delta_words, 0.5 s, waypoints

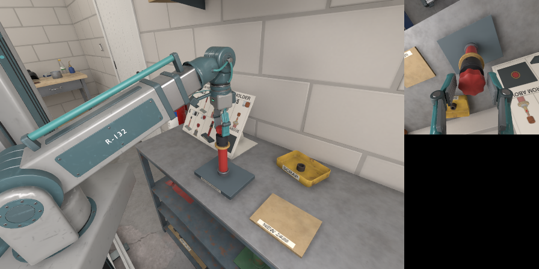R 42 309 568, -1 100 0, -36 0 93, 50. Base. Camera 1336, -4 50 87, 100 9 0

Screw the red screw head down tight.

R right 0 tipaway 0 close 49 B500500500
